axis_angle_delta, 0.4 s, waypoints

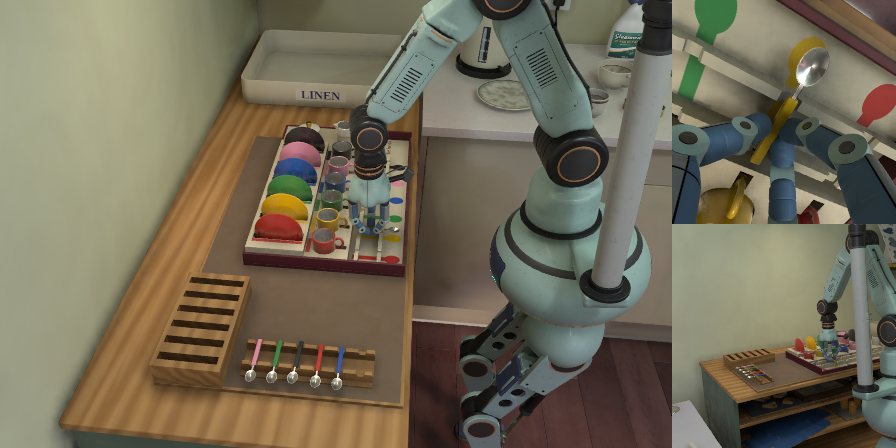R 370 46 48, -4 -1 -100, 2 100 -2, 4, tips 0 -19 146, 6 1 147, -6 2 147. Base. Camera 315 1126 940, 9 -77 -63, -99 -12 0

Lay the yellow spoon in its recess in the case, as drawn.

position: 0.0 0.0 -0.7; gripper: 0.1; thumb: 0.0 0.5 -0.2; index: -1.0 -0.4 -0.6; middle: 1.1 -0.4 -0.6
base: 0.0 0.0 0.0
